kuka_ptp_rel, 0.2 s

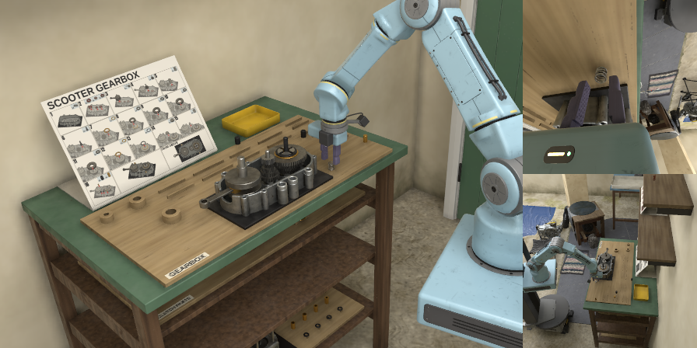R joints 34 39 22 107 -35 44 -83, 537 -153 48, 1 0 -100, -96 27 -1, 30. Torso joints 490. Camera -102 1148 847, 48 -72 -50, -85 -52 -8

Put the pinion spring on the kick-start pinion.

PTP_REL {A1 -0.61, A2 1.65, A3 -0.58, A4 -0.97, A5 -0.38, A6 -0.75, A7 0.62}
